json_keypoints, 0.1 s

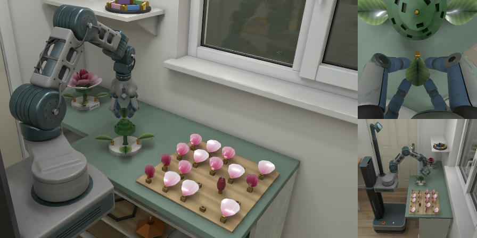R 559 261 116, 11 13 -99, -1 99 13, 44, tips 0 -32 158, 33 0 158, 0 31 157, -31 0 157. Base. Camera -369 -664 771, 73 51 -47, 59 -81 4
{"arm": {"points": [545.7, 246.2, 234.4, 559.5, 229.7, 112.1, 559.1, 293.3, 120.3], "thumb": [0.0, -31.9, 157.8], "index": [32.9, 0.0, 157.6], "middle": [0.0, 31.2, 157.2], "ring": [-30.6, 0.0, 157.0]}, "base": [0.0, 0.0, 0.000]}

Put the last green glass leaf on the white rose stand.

{"arm": {"points": [544.5, 244.4, 209.7, 558.9, 235.2, 88.4, 558.7, 284.3, 94.8], "thumb": [0.0, -23.9, 155.5], "index": [22.1, -1.0, 153.8], "middle": [2.0, 21.4, 153.4], "ring": [-22.5, -1.0, 153.9]}, "base": [0.1, 0.0, 0.000]}
